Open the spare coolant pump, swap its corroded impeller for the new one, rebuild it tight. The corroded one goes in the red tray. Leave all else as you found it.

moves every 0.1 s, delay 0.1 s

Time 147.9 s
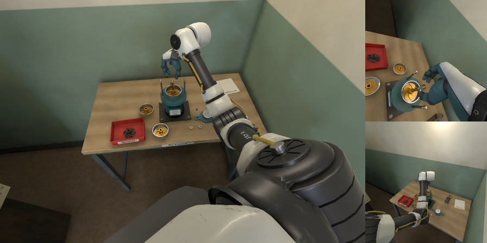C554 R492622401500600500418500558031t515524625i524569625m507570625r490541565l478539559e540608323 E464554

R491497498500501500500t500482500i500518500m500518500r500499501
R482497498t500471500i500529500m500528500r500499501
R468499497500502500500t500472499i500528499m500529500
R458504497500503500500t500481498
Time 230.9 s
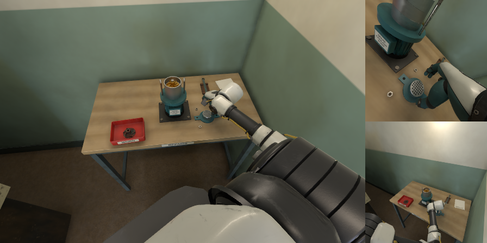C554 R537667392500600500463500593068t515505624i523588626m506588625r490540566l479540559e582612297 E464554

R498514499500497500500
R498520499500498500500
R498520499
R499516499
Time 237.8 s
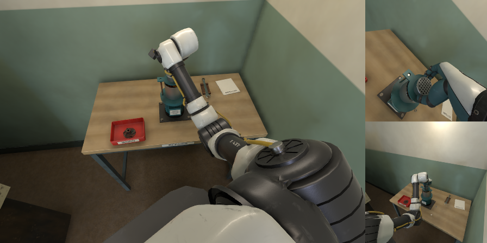C554 R492623402500600500464500593044t516515625i524574625m507573625r490543556l478542551e530614316 E464554

R500506499
hold
hold
hold
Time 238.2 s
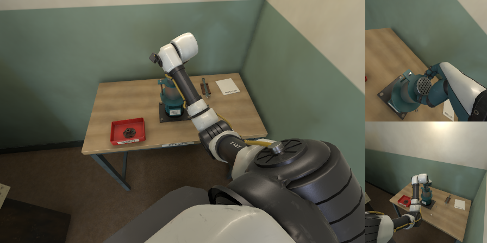C554 R492626402500600500464500593044t516515625i524574625m507573625r490543556l478542551e530615315 E464554

R500498498t501518497i499491499m499492498
Rt500506499i500497499m500497499
Rt500499500i500501500m500501500
Rt500497500i500503500m501503500
Rt500495500i500505500m500505500
R499497499t500489500i500513500m500515500r500498503l501499504
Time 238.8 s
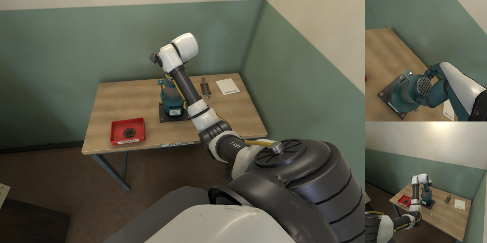C554 R492625402500600500464500593051t516511625i524578626m507576626r490543556l478542551e531615315 E464554

R499492499t499493500i500510500m500512500r500497504l500499503
R499487498t499497500r500498506l501498506
R500480498t499501500m500501500l500499503
R500477498l500500503
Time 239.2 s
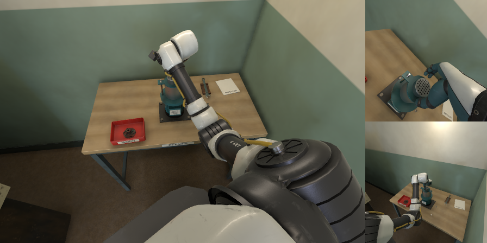C554 R492622402500600500464500593068t515505625i524588626m507588626r490540562l478539556e530614317 E464554

R500482499t500501500r500500502l500500502
R500491498r500500502
Rr500500502
R500498498r500500502l501500501
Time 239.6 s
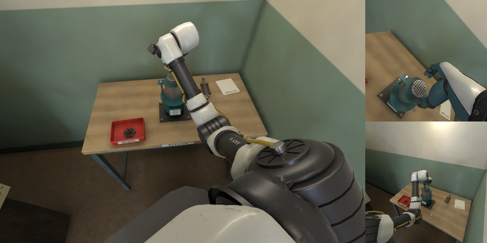C554 R492617402500600500464500593067t515506625i524588626m507588626r490540565l478539558e529612318 E464554

Rl501500501
Ri499501500m500499499
Rt500496500i498506500m499488496
Rt500490500i495512500m498466480
Rt500485499i493515499m499461462
Rt500486498i493511498m501472459
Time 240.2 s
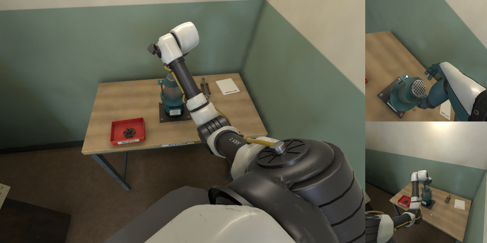C554 R492617402500600500464500593066t515499625i520598626m505562613r490540566l479539559e529612318 E464554

hold
Rt500497499
Rm500499494
Rm500500496
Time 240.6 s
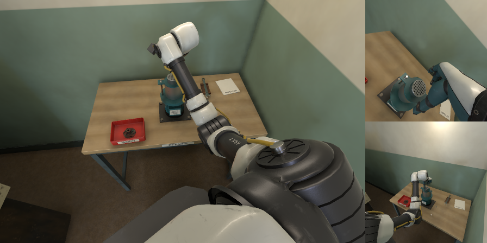C554 R492617402500600500464500593072t515488623i515606624m506543578r490540566l479539559e529612318 E464554

R505498499t500515502i500489502
R514497500t500517499
R528499502t500515497i500487500
R540504503t500510491i500489493
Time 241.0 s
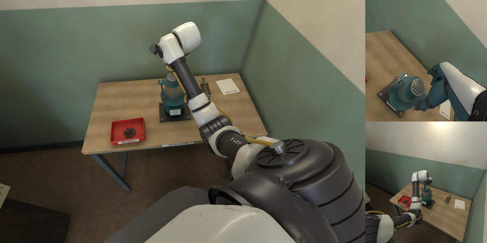C554 R496617402500600500464500593051t515503624i515595626m506543575r490540566l479539559e535612319 E464554

R546515504t501511484i500489488
R546528503t501510486i501489483
R538539502t501511491i502490489
R531547502500499500500t501510497i502490494
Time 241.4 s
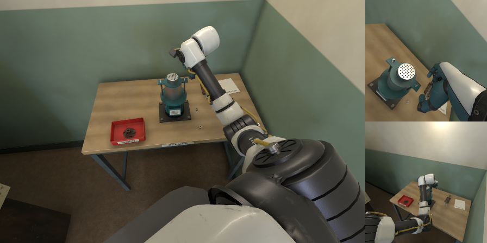C554 R513625404500600500464500593030t516516608i516578610m506543575r490540566l479539559e557611316 E464554

R523552501t501510499i501491499
R517556501i500495500
R512558500t500501500i500495500
R508557500t500497500
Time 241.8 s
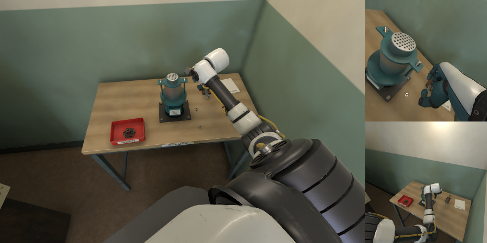C554 R521646405500600500463500593014t517527606i517569608m506543575r490540566l479539559e562615310 E464554

R505554499500499500500t500499500
R502548499t500499500
R501538499t500504499i501495498m500500498r500500499l500500499
R500527499501500500500t500502500i500499500m500500499r500500501l500500501
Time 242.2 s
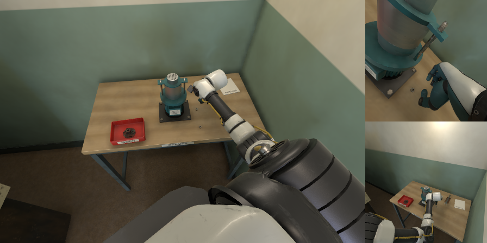C554 R524667405500600499463501593015t517525606i517566608m506543574r490540566l479539559e558619307 E464554

R500516499t500505499i500496499m500500499r500500499l500500499
Rt500500501i499502501m500500501r500500501l500500501
hold
R499498499
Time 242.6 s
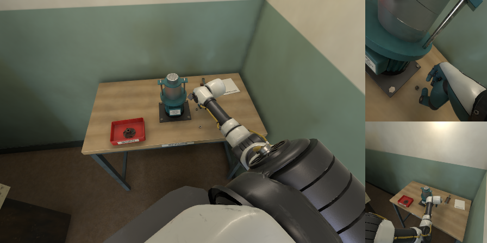C554 R524674405500600500462500593010t517528606i518564607m506543574r490540566l478539559e556619306 E464554

Ri500501500l501500500
hold
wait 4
R499500498500497500500
R499503498500494500500
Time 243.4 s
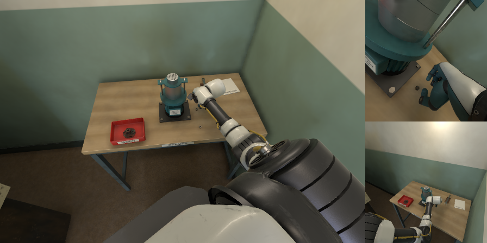C554 R523674405500600500462500592012t517527607i518566608m506543574r490540566l479539560e556619306 E464554

R499512498500493500500
R499520499500495500500
R499524498500497500500
R499520499
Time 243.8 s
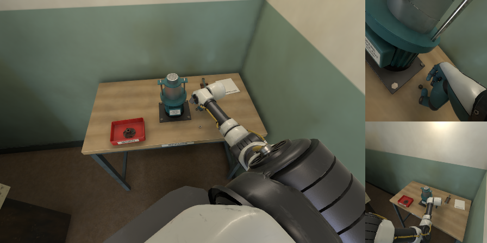C554 R523681405500600499455500589012t517527607i518566608m506543574r490540566l479539560e554620307 E464554

R499514499
R499509499
R500505498
hold
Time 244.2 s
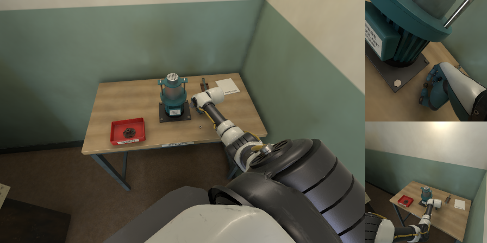C554 R523686405500600500455500589012t517527607i518566608m506543574r490540566l479539560e552620307 E464554

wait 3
Rt500505499i500495500
Rt500505500
hold
Rt500502500i500495500
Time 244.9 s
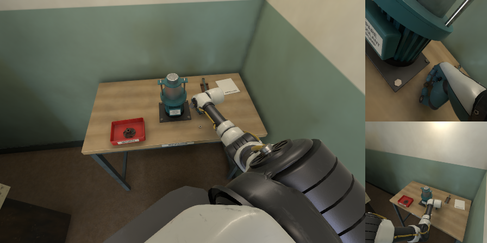C554 R523686405500600500455500589006t517531606i518562607m506543574r490540566l479539560e552620307 E464554

hold
Rt500502500i500495501
Rt500503500i500495500
Rt501503498i501497498r500500499
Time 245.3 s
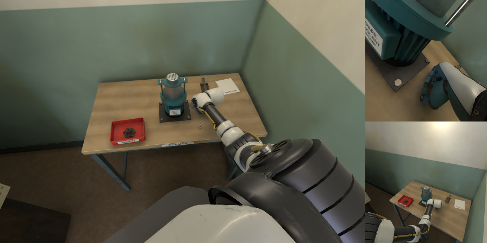C554 R523686405500600500455500589003t517533607i518558608m506543574r490540566l479539560e552620307 E464554

Rt502512493i503489493m500500498r500500497l500500498
Rt503520487i504482486m500500497
Rt503521486i503480485m500500497r500500497l501500497
R499498499t503523486i502478485m500500497r500500497
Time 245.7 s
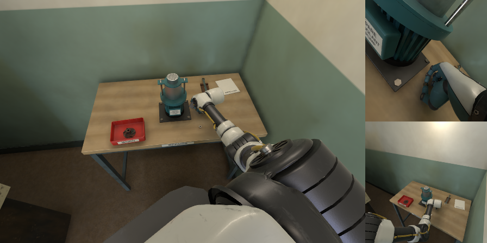C554 R523686405500600500455500589001t518534606i521558607m506543572r490540564l479539558e552620307 E464554

R500496499m500500497r500500497l501501498
R500492499t503523485i504478484m500500497r500500497l500500498
R500487499t503523484i505478483m500500497r500500497l500500498
R499481500
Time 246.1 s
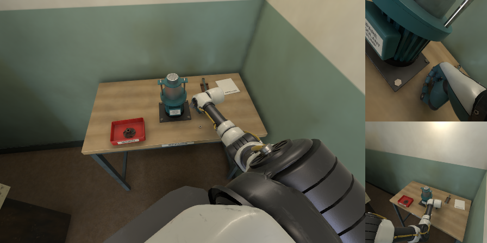C554 R523685405500600500455500589001t518534607i519557608m506543568r490540560l479540555e553620307 E464554

R499473499m500500497r500501497l500501498
R498462499500501500500
R498451499500502500500
R497444499500502500500m500501498r500501499l500501498
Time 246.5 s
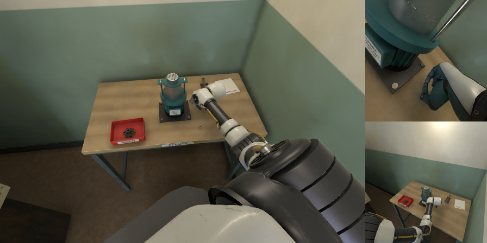C554 R523674405500600500455500590001t518534607i518557608m506543565r490541558l478541553e558619307 E464554

R497439499500502500500
R495439498500503500500
R492439498500503500500m500501499r499501499
R489439498500503500500
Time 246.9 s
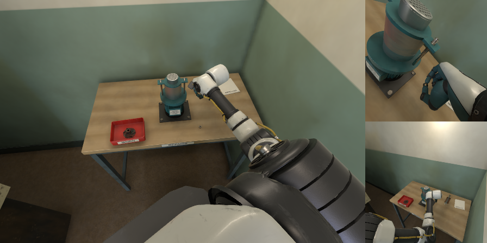C554 R522651405500600500459500591002t518534607i518557608m506544563r490542557l478541551e563614310 E464554

R484440498
R479443497499502500500
R473454497499502500500
R469468497
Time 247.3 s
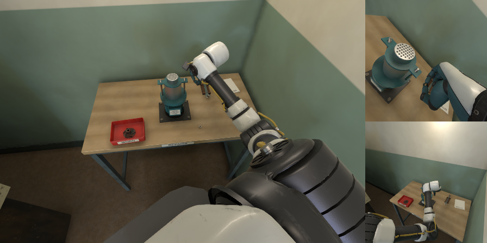C554 R515629404500600500462500592002t518534607i518557608m506545562r490542556l478541551e557611317 E464554

R472486496
R481499497
R492505498
hold
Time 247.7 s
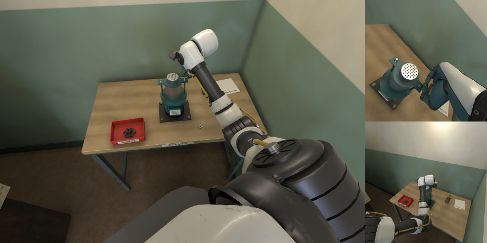C554 R507625403500600499462501593002t518534607i518557608m506545562r490542556l478541551e548613317 E464554

hold
hold
hold
hold
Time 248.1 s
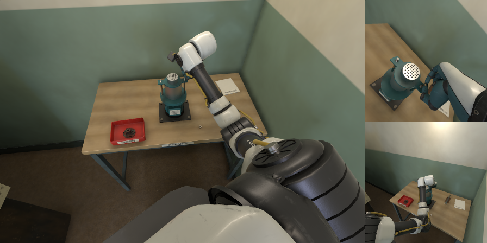C554 R506625403500600500462500593002t518534607i518557608m506545562r490542556l478541551e547613317 E464554

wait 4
R499500498501501500500
R498502498
R498504498
R499504499
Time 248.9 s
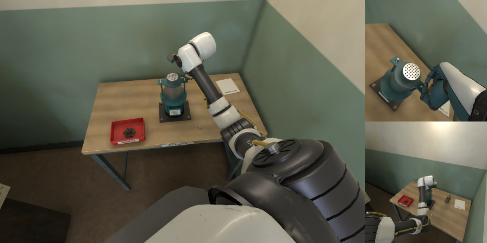C554 R506626403500600500463500593002t518534607i518557608m506545562r490542556l478541551e547614316 E464554

R500503499
R500503499
hold
hold
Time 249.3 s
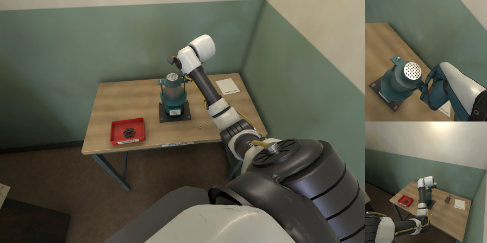C554 R506628403500600500463500593002t518534607i518557608m506545562r490542556l478541551e547614316 E464554

R499498498
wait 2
R500499499t501513493i503488493
R500500499t499500500i500499500
R499501498t500497500i497502500
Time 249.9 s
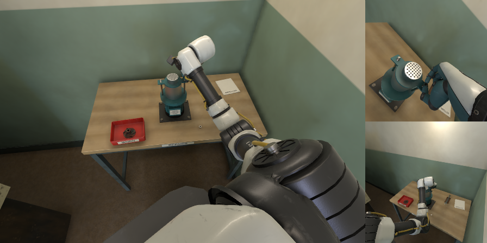C554 R506629403500600500463500593001t517535607i524556609m506545562r490542556l478541551e547614316 E464554

R499501498t502495500i494505500
R500501498499502503500t501495501i497505500
R501500500498505505500t501498500i499505500m500500501
R503499502497506507500m500499505r500498503l500499501
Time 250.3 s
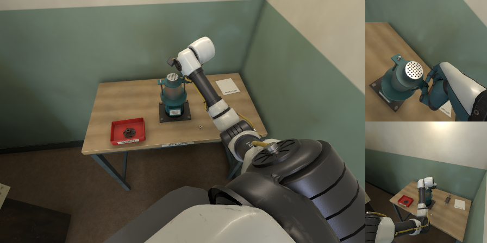C554 R506630403498600499465500594009t518530607i518562609m506545563r490542556l478541551e548615315 E464554

R502499503498506507500t500501499i500501499m500499506r500498506l501498505
R494499501499504505500m500500506
R486499497m500500506
R488498490m500499504r500500502l500500502
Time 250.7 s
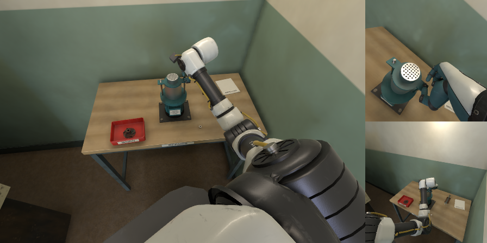C554 R505630404490599497471500596009t517530607i518563608m506544569r490540562l479539555e548614316 E464554

R497499485m500500502r500500502
R514499490t500501500m500500501l500500502
R525498500m500500502r500500502
R520498512r500500502l501500502
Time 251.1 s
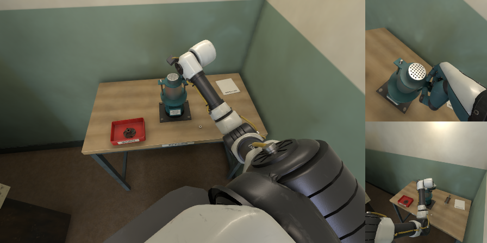C554 R506630401490599497471500596009t518531606i518565608m506544573r490540564l478539557e554614314 E464554

R506499515i500496499
R484498508i500498500
R473498497i500499500l500500501
R480498485
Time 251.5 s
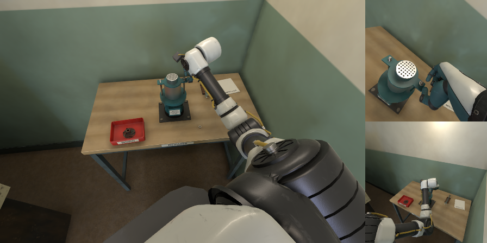C554 R506630405490599497471500596009t516530607i518563608m506543574r490540566l479539559e548614316 E464554

R493497482
R514499490
R525499502
R521499512
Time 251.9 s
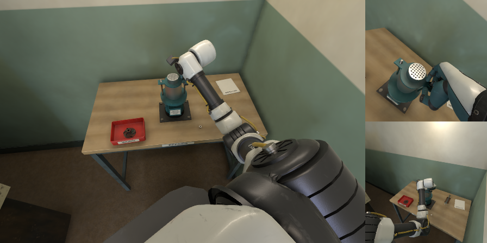C554 R506630401490599497471499596008t517531607i518565609m506543574r490540566l478539560e554614314 E464554

R507499515
R485497508
R473498496
R479498485
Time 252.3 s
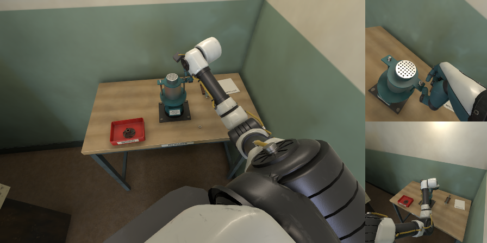C554 R506630405490599497471500596008t516530607i518563608m506543574r490540566l478539560e548614316 E464554

R493498482
R514499490
R525499501
R520498512
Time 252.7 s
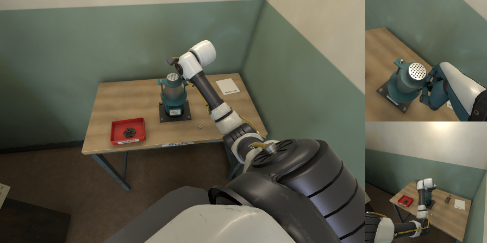C554 R506630401490599497471499596008t517531607i518565609m506544574r490540566l478539560e554614314 E464554

R507499515
R485498508
R473498496
R479498485
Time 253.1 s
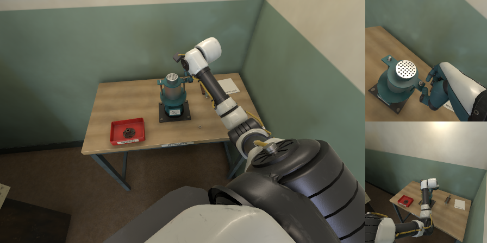C554 R506631405490599497471500596008t516530607i518563608m506544574r490540566l478539560e548614316 E464554

R493497482
R514499490
R526499501
R520498512
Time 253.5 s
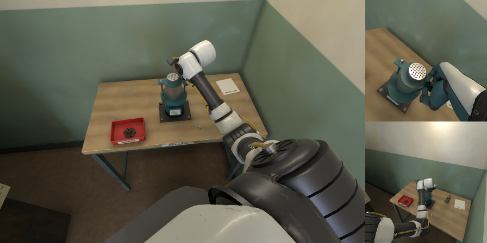C554 R506630401490599497471499596008t517531607i518565609m506544574r490540566l478539560e554615314 E464554

R507499515
R485497508
R473498497
R479498485
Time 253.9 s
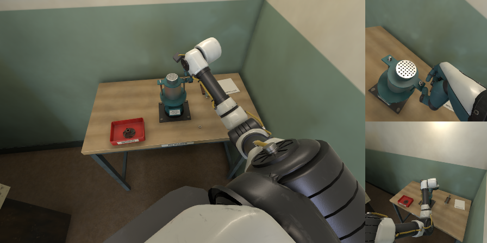C554 R506631405490599497471500596008t516530607i518563608m506544574r490540566l478539560e548614316 E464554

R493497482
R514499490
R526499502
R520499512
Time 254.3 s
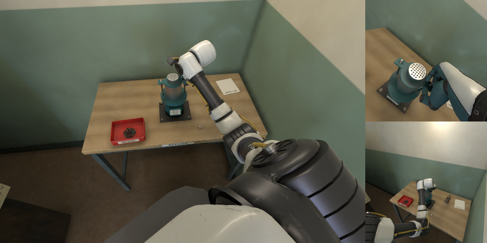C554 R506630401489599498471499596009t517531607i518566609m506544574r490540566l478539560e555614314 E464554

R506499515
R485497508
R473498496
R479498485
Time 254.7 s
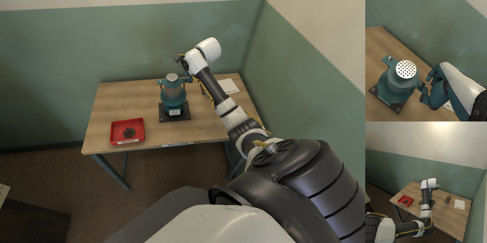C554 R506631405490599497471500596008t515530607i518563608m506544574r490540566l478539560e548614316 E464554

R493498482
R514499490
R527499501
R528497511
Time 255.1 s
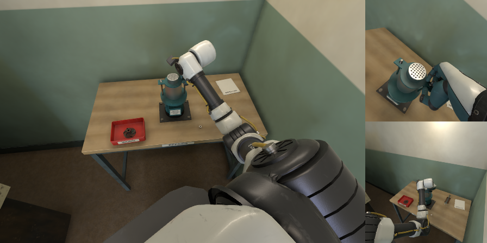C554 R506630401489599498471499596009t517531607i518566609m506544574r490540566l478539560e555614314 E464554

R522497513
R510496509
R502496503
hold
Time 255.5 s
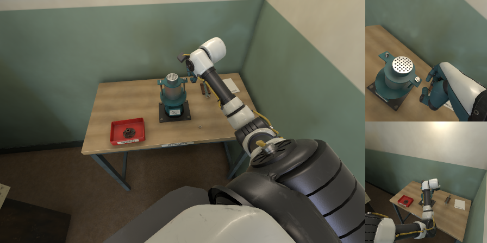C554 R512630405490599497471500596007t517531607i518563608m506544574r490540566l478539560e557611316 E464554

hold
hold
hold
hold
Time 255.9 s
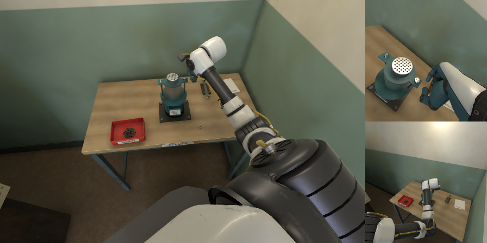C554 R513630405490599497471500596007t517531607i518563608m506544574r490540566l478539560e558611316 E464554

hold
R492500500
R483501501
R473500498
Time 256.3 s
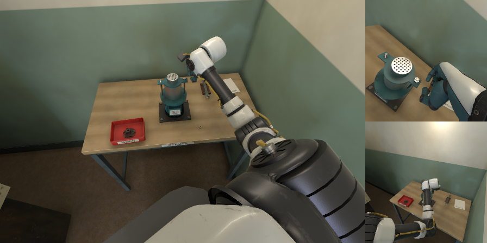C554 R511630405490599497471500596007t517531607i518563608m506544574r490540566l478539560e554612316 E464554

R470498492
R480498484
R493498482
R514499490
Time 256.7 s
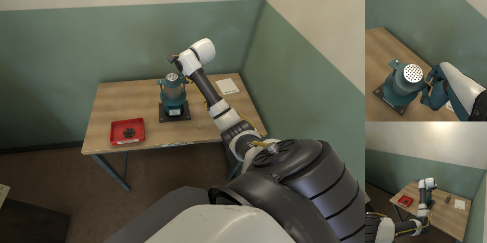C554 R503630402490599497471500596008t517531607i518563608m506544574r490540566l478539560e548616314 E464554

R525499501
R520498512
R506499515
R485497508
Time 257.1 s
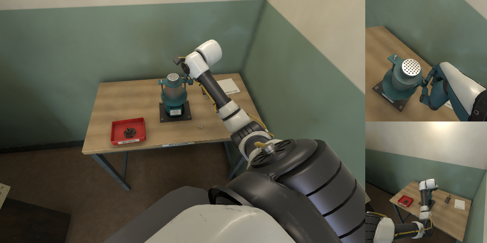C554 R509631403490599497471500596007t517531607i518563608m506544574r490540566l478539560e554613316 E464554

R474498496
R480498485
R492498482
R513499490
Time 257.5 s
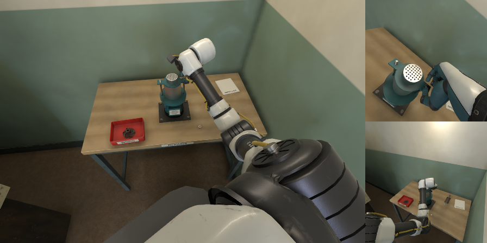C554 R503630402490599497471500596008t517531607i518563608m506544574r490540566l478539560e548616314 E464554

R525499501
R520498512
R508499516
R486497508
